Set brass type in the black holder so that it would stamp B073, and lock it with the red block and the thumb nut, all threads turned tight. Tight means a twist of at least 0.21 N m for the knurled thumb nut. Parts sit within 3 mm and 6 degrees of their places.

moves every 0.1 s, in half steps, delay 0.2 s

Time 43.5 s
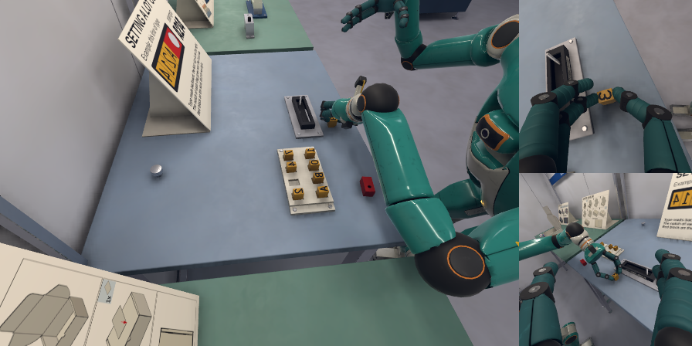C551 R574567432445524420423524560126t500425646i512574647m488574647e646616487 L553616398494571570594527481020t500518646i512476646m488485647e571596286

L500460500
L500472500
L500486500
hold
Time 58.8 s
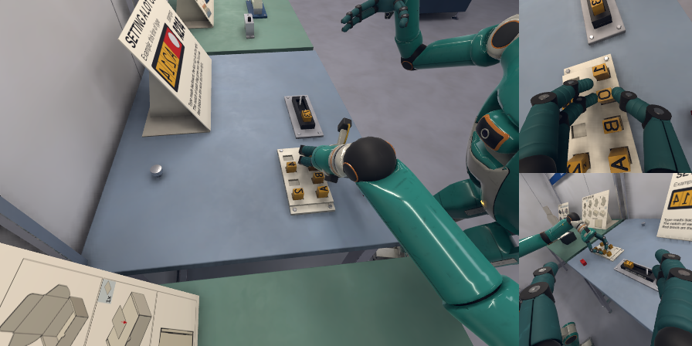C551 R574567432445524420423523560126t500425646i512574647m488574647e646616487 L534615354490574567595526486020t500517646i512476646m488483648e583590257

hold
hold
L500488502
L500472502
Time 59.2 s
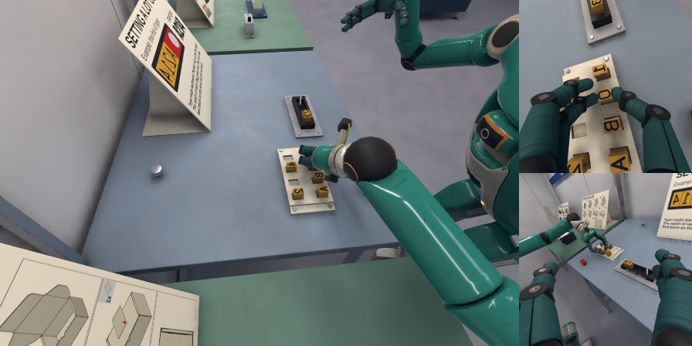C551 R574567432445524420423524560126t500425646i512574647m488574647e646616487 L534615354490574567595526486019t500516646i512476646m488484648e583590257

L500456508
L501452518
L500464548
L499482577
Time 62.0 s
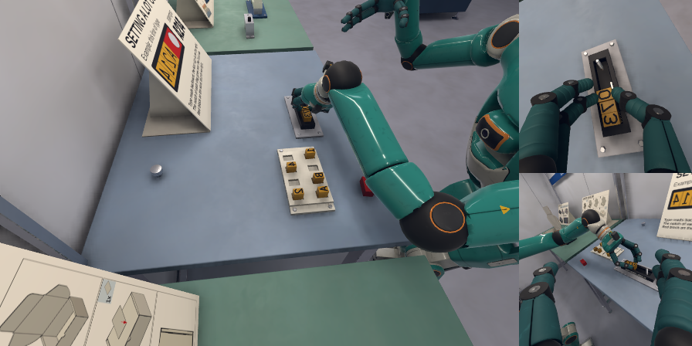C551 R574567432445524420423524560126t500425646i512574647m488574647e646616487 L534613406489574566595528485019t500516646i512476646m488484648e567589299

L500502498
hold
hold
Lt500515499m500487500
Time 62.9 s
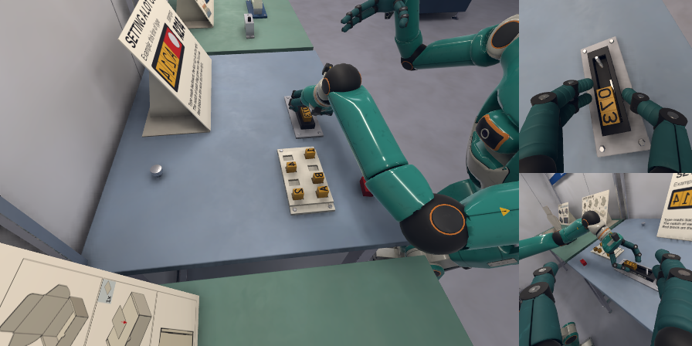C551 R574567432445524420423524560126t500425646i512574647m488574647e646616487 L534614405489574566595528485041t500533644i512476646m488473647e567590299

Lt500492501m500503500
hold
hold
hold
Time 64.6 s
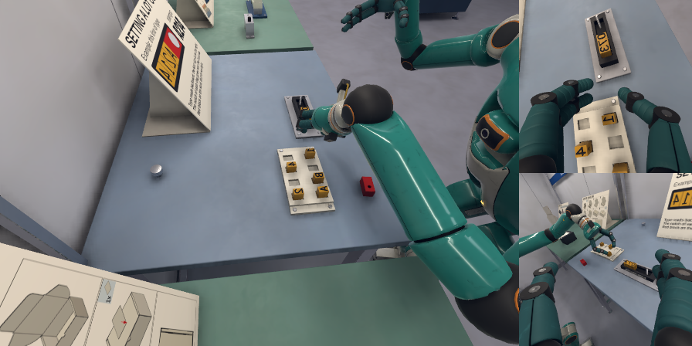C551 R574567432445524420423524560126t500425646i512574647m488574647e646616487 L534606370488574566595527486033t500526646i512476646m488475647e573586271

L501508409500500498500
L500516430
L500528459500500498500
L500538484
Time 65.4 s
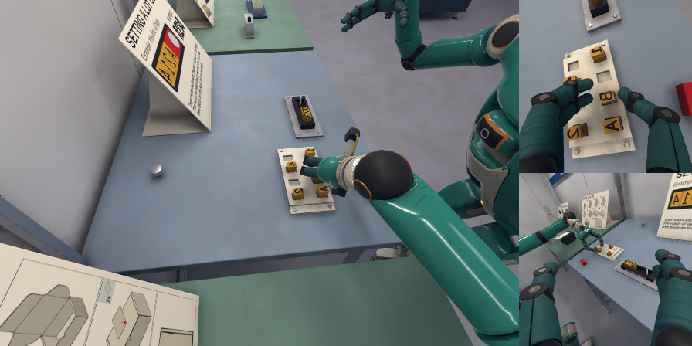C551 R574567432445524420423524560126t500425646i512574647m488574647e646616487 L535614345489575566596526486033t500526646i512476646m488475647e588587250

hold
hold
Lt500492500m500509500
Lm500510500
hold
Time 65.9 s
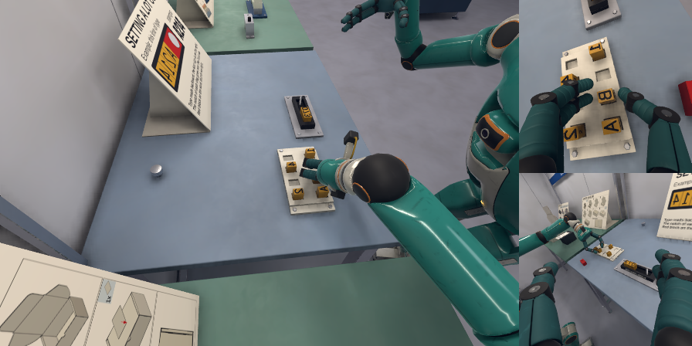C551 R574567432445524420423524560126t500425646i512574647m488574647e646616487 L535615344489575565596526486033t500526646i512476646m488475647e588587250

hold
Lt500498500m500503500
Lt500496499m500505499
Lt500495499m500506499
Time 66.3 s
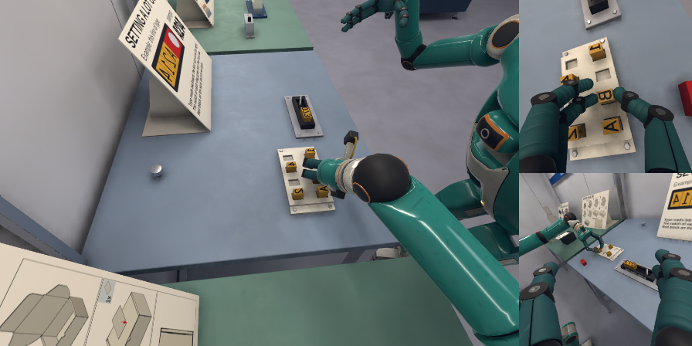C551 R574567432445524420423523560126t500425646i512574647m488574647e646616487 L535615345489575565596526486022t500519646i512476646m488483647e588587250

Lt500495498m500508498
Lt500495498
Lt500495498m500509497
hold
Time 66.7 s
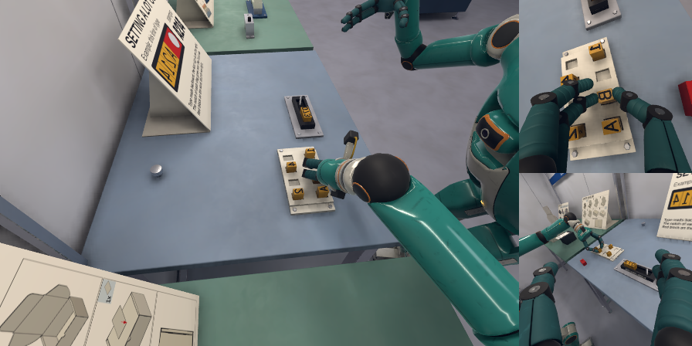C551 R574567432445524420423524560126t500425646i512574647m488574647e646616487 L535615345489575565596526486021t500518646i512476646m488484647e588587250

hold
L500486500
L500470502
L500456508
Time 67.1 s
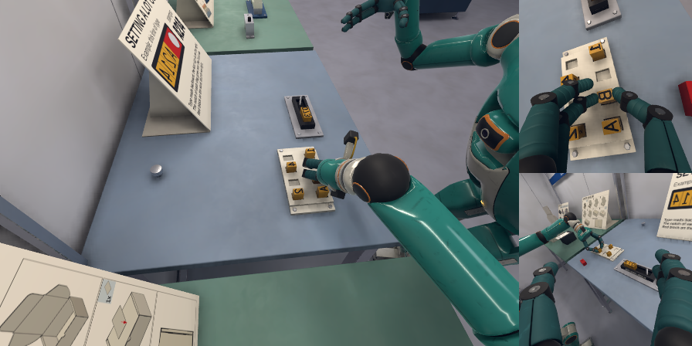C551 R574567432445524420423524560126t500425646i512574647m488574647e646616487 L535615345489575565596525486020t500518646i512476646m488485647e588587250

L500452523
L499466552
L498484581
L497494600
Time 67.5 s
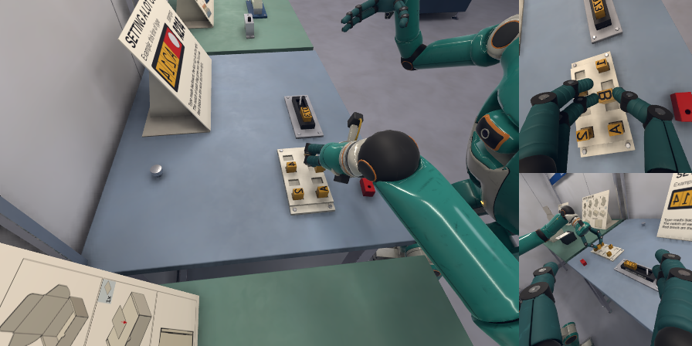C551 R574567432445524420423523560126t500425646i512574647m488574647e646616487 L534606348489575565596526487020t500518646i512476646m488485647e585584252

L496498606
L499500608
L499500608
L499500608
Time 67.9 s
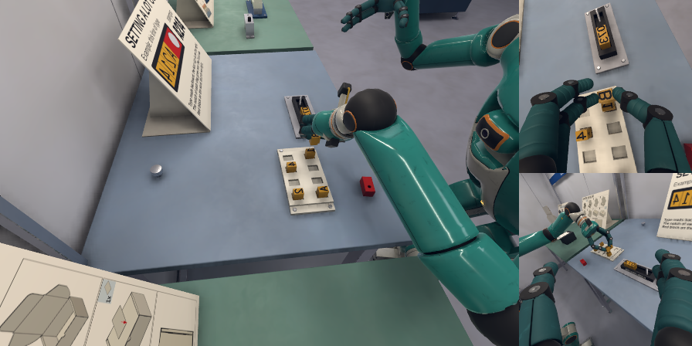C551 R574567432445524420423524560126t500425646i512574647m488574647e646616487 L534605370490575565596525486020t500518646i512476646m488485647e575585268

L497500608
L497498608
L498498604
L499500585
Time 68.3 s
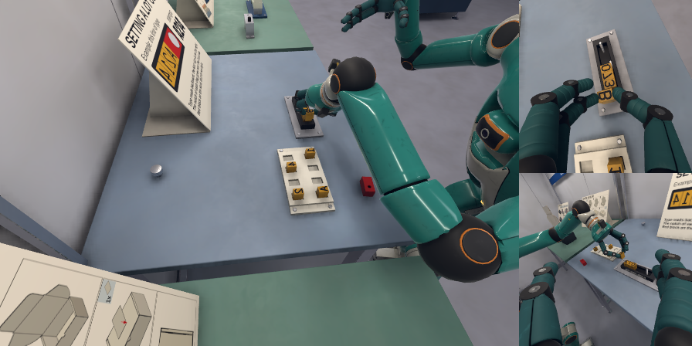C551 R574567432445524420423523560126t500425646i512574647m488574647e646616487 L533605394490575565596525486020t500518646i512476646m488485647e567585288

L498500558
L499500529
hold
hold
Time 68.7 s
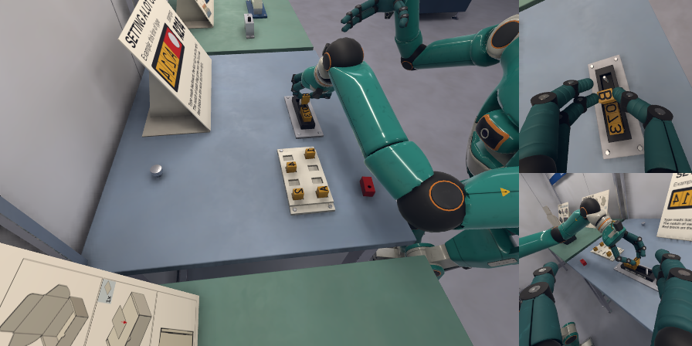C551 R574567432445524420423524560126t500425646i512574647m488574647e646616487 L533605410489575565596526486020t500518646i512476646m488485647e565583305

hold
L500506498500500502500
L500516498501502504500
L500524498501502504500
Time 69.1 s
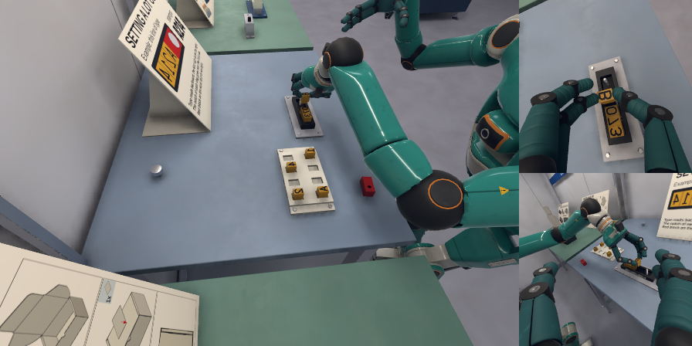C551 R574567432445524420423524560126t500425646i512574647m488574647e646616487 L533605411489575565596526486020t500518646i512476646m488485647e565583306

L500528498
L500524498
L498518499
L500512498
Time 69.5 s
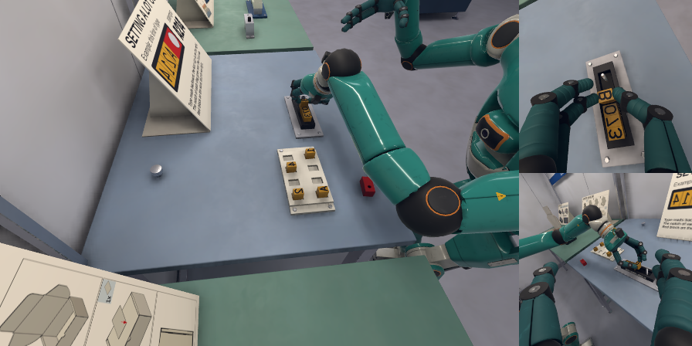C551 R574567432445524420423524560126t500425646i512574647m488574647e646616487 L533610410488574566595528486020t500518646i512476646m488485647e566586305

L501510496
L501508496
hold
L500502498
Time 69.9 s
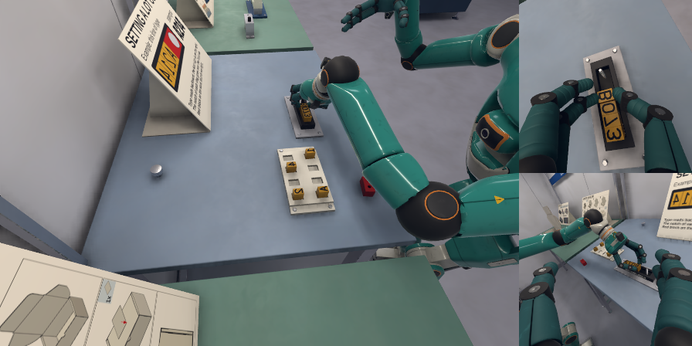C551 R574567432445524420423524560126t500425646i512574647m488574647e646616487 L533613410488574566595528486020t500518646i512476646m488485647e566588304

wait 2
L500500500
hold
Lt500513500m500487500
Lt500518499m500487499
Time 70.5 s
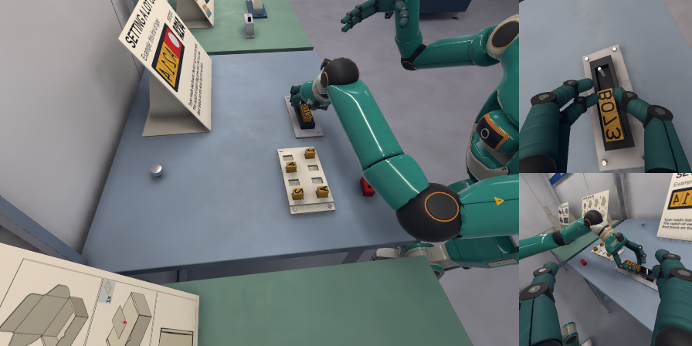C551 R574567432445524420423524560126t500425646i512574647m488574647e646616487 L533614410488574566595528485020t500518646i512476646m488485647e566589303

Lt500517498m500488499
Lt500506499
Lt500495500m500501500
Lt500492501
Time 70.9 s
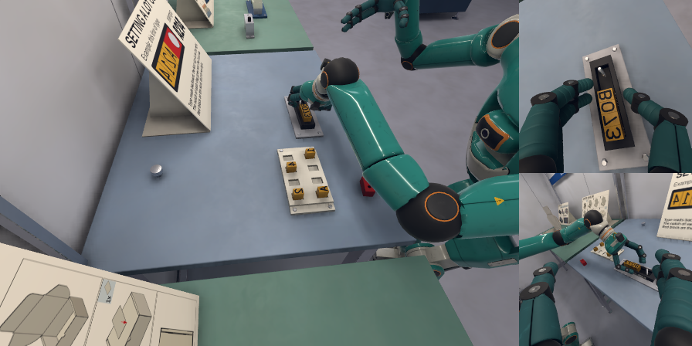C551 R574567432445524420423524560126t500425646i512574647m488574647e646616487 L533614410488574566595528486043t500534644i512476646m488473646e566588303

Lt500493501
hold
Lm500501500
hold
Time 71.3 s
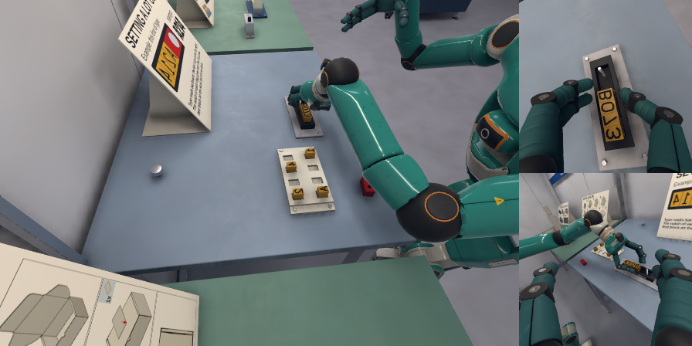C551 R574567432445524420423524560126t500425646i512574647m488574647e646616487 L533614410488574566595528485034t500527645i512476646m488475646e566588303

hold
Le497486497
Le493464489
Le491448488
L500500500e491442490
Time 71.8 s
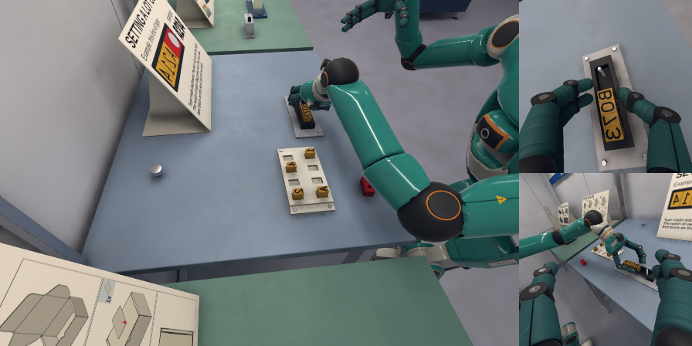C551 R574567432445524420423524560126t500425646i512574647m488574647e646616487 L533614410488574566595528485033t500526645i512476646m488475646e566587303

Le494440491
Le497444495
L500498500e499446496
Le500448500
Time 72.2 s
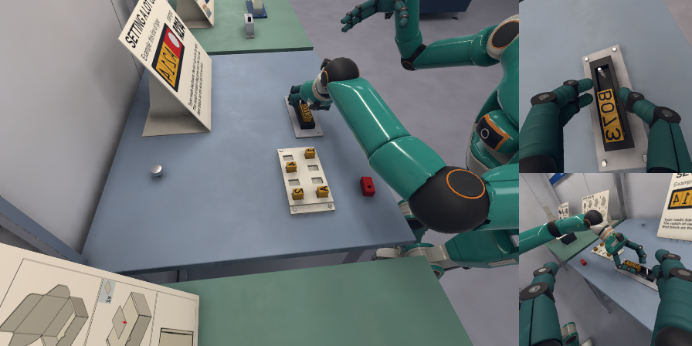C551 R574567432445524420423524560126t500425646i512574647m488574647e646616487 L533614410488574566595528486033t500526645i512476646m488475646e564575300

Le501448504
L502500501e503446505
Le503460505
hold
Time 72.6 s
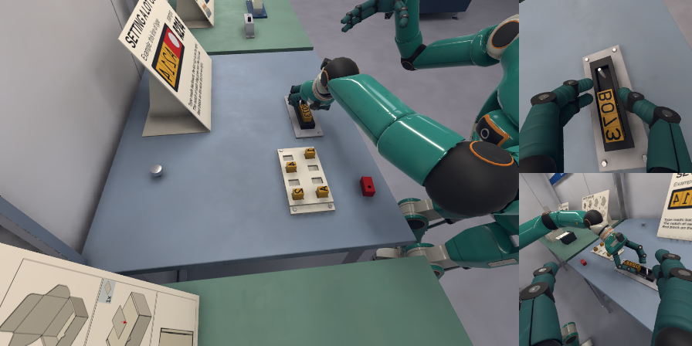C551 R574567432445524420423524560126t500425646i512574647m488574647e646616487 L533614410488574566595528486033t500526645i512476646m488475646e564564300

hold
L498500500
hold
L500498500
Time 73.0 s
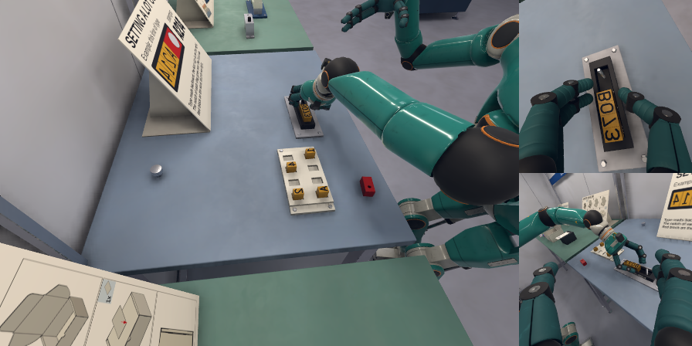C551 R574567432445524420423524560126t500425646i512574647m488574647e646616487 L533614410488574566595528486033t500526645i512476646m488475646e565559301

L502486500
L500470500
L500450500
L500434500
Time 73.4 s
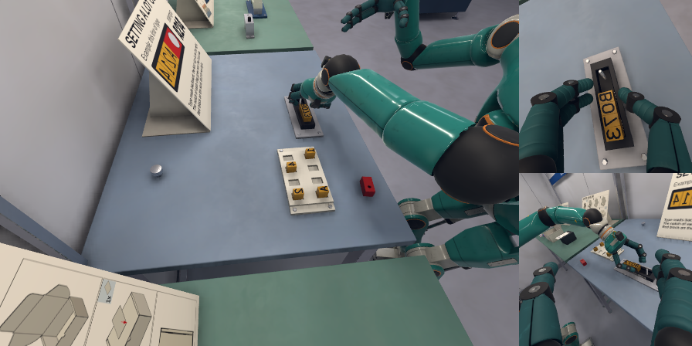C551 R574567432445524420423524560126t500425646i512574647m488574647e646616487 L533612410488574566595528485033t500526645i512476646m488475646e565558301

L502426500
L502430500
L500454500
hold
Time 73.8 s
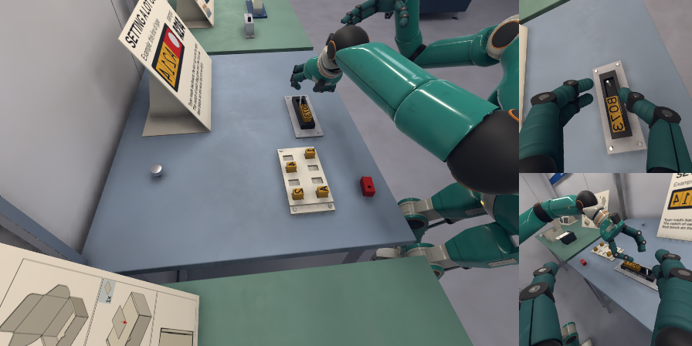C551 R574567432445524420423523560126t500425646i512574647m488574647e646616487 L533597410488574566595528486033t500526645i512476646m488475646e566552301

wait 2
L500500500
hold
B503498500
B514494500
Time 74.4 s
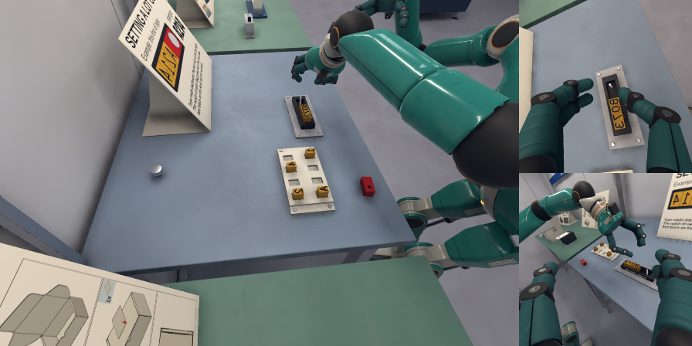C551 R574567432445524420423524560126t500425646i512574647m488574647e646616487 L533593410488575566595528486033t500526645i512476646m488475646e566550301

B528488501
B539483501
B542481500
B536484500
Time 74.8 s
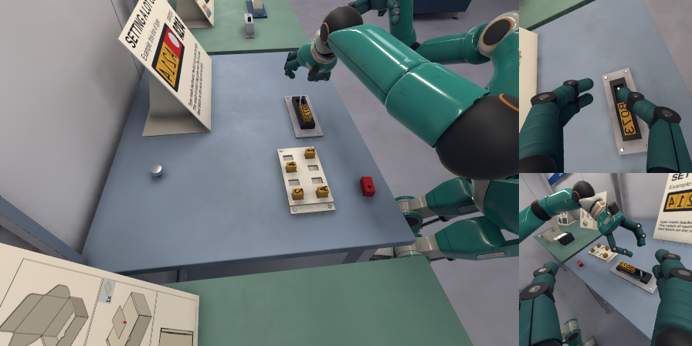C551 R570567434445524420423523560126t500425646i512574647m488574647e640616491 L529593412487574566595529486033t500526645i512476646m488475646e561550304

B522490500
hold
hold
hold
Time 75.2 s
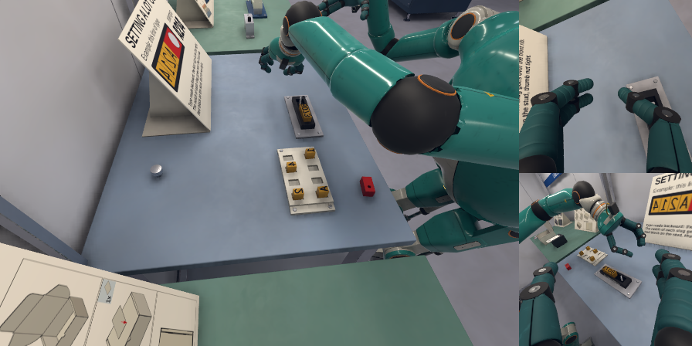C551 R553568445445524420423524559126t500425646i512574647m488574647e626616500 L513594423488575565595528486033t500526645i512476646m488475646e547550314

hold
hold
hold
hold
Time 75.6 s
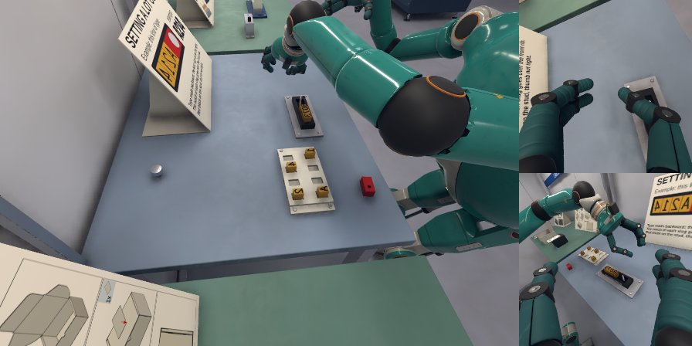C551 R555567444445524420423524560126t500425646i512574647m488574647e627616500 L514594422488575566595528486033t500526645i512476646m488475646e548550313

hold
hold
L504502493500492500500t500507500i500492500m500493500
L511502485500484498500t500509500i500490500m500491500
L518502475501474498500t500508500m500492500
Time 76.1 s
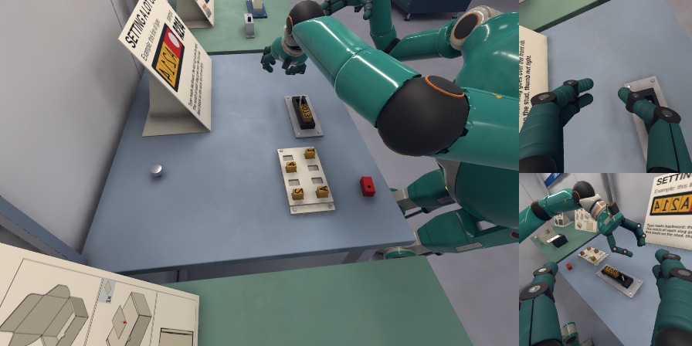C551 R555567444445524420423524560126t500425646i512574647m488574647e627616500 L514593422488575566595528486033t500526645i512476646m488475646e547550313

L521506468501466496500
L522506465499464496500
L524506465499464496500
L524506465501462496500
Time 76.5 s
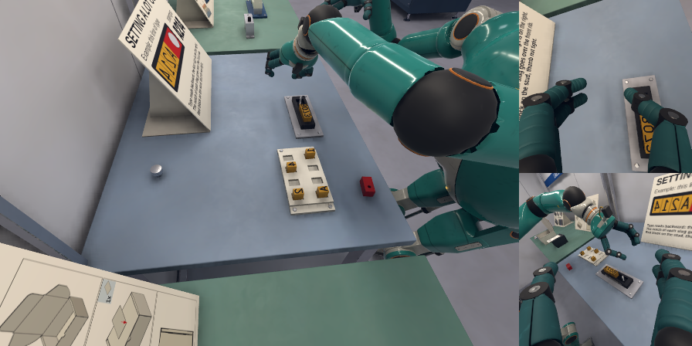C551 R555567444445524420423524559126t500425646i512574647m488574647e626616500 L517594417477574563596527504051t500534645i512467646m488467646e550544308

L522506465501462496500
L522506465501462496500
L522508465499462496500
L522506465499462496500
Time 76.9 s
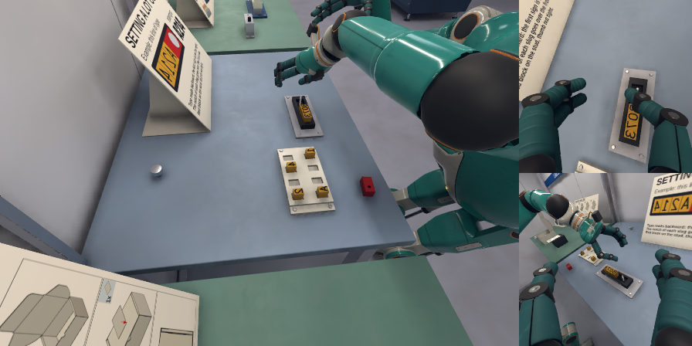C551 R555567444445524420423524559126t500425646i512574647m488574647e626616500 L522595409462575554592524530052t500535645i512466646m488466646e552538304

L522506465501464496500
L522506465501464496500e508480506
L522506465499462494500e507478511
L523506467499462494500
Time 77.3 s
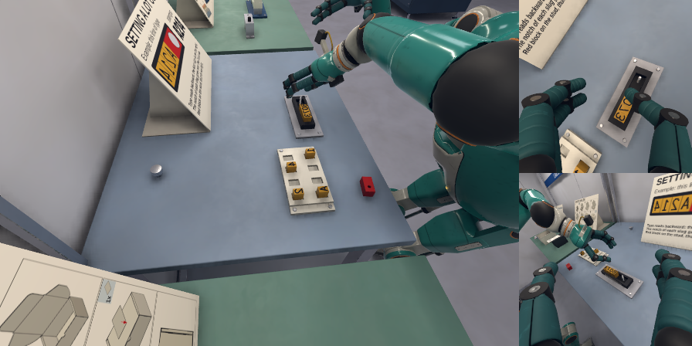C551 R555567444445524420423524559126t500425646i512574647m488574647e627616500 L526597401450576542581522555052t500535645i512466646m488466646e554535303

L523506467501464496500
L520506466499464496500
L520508466499462496500
L523508467499462496500
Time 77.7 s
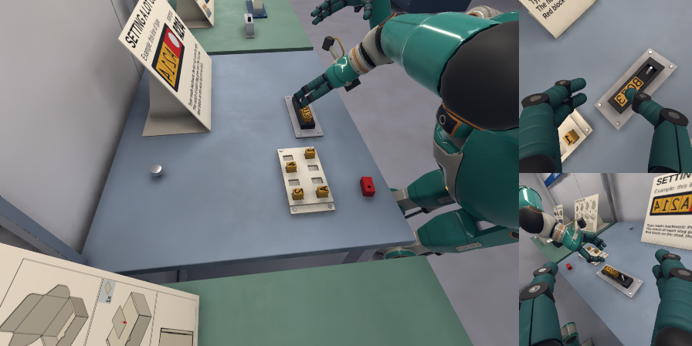C551 R555567444445524420423524560126t500425646i512574647m488574647e627616500 L530598394444577529565520573052t500535645i512466646m488466646e555532305

L523506467499462496500
L521506468501464496500
L520506466501464496500e504490517
L520506466499462496500e504486517
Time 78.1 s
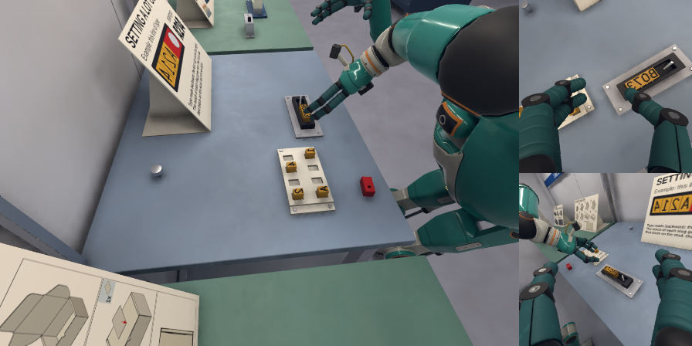C551 R555567444445524420423524560126t500425646i512574647m488574647e627616500 L536599385440579511539518590052t500535645i512466646m488466646e555530309

L521506468499462496500
L521506468499464496500
L518506466499464496500
L518506466501464496500
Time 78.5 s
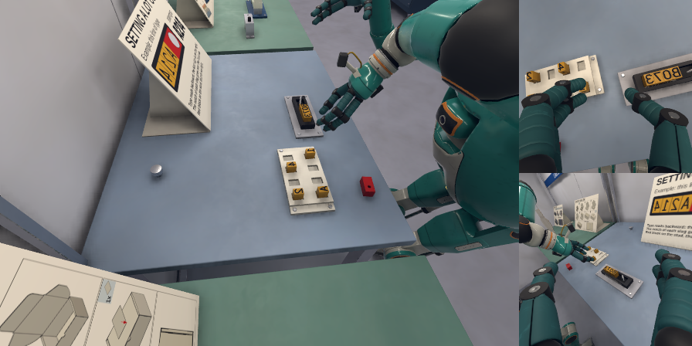C551 R555567444445524420423524560126t500425646i512574647m488574647e626616500 L540601377441581494513517598052t500535645i512466646m488466646e556528312

L520506466501462496500
L520506466499462496500
L518506466499464496500
L518506466499464496500e502496500
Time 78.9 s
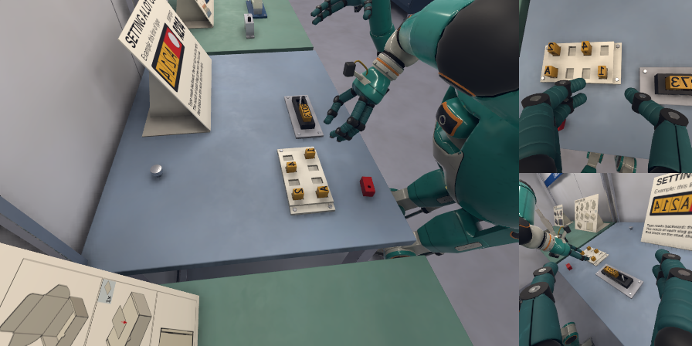C551 R555567444445524420423523560126t500425646i512574647m488574647e626616500 L545602369447582479486516598052t500535645i512466646m488466646e555528314

L520506464501462496500e503496497
L520506466501462496500
L518506466499464496500
L518506464499464496500
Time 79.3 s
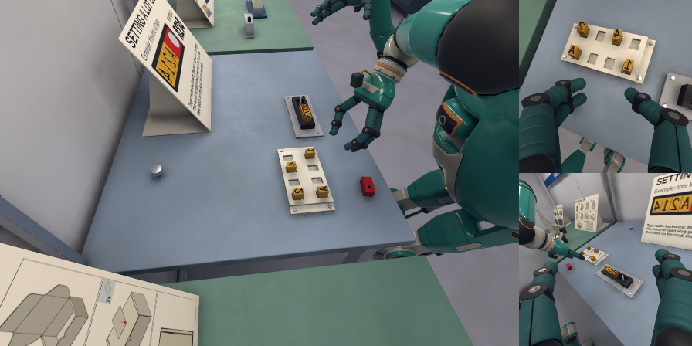C551 R555567444445524420423524560126t500425646i512574647m488574647e626616500 L549603361457583465459517590052t500535645i512466646m488466646e556528313

L518506464501462496500
L518506464501462496500
L518506464499464496500
L518504464499464496500
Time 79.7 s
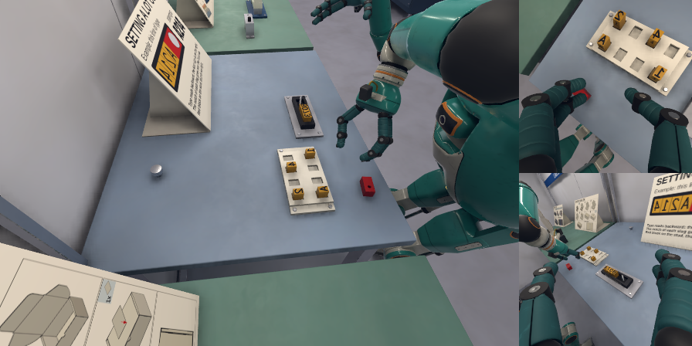C551 R555567444445524420423524560126t500425646i512574647m488574647e626616500 L553604353471585455436518575052t500535645i512466646m488466646e555529310

L518506464501464496500e506500474
L518506464501464496500
L518504466499464496500
L514504474499470496500
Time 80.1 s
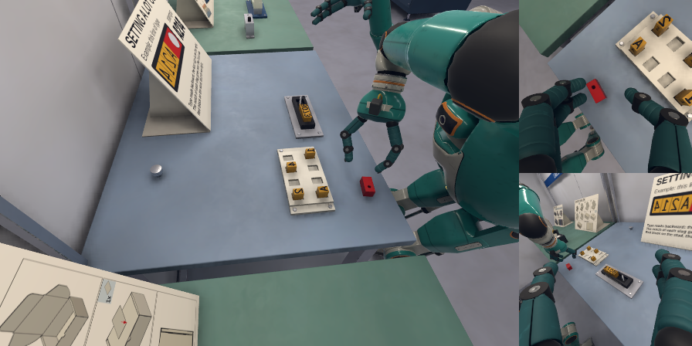C551 R555567444445524420423524560126t500425646i512574647m488574647e626616500 L558606345487585450418520554052t500535645i512466646m488466646e556530305

L510504481500480498500
L505502488500490500500
hold
hold
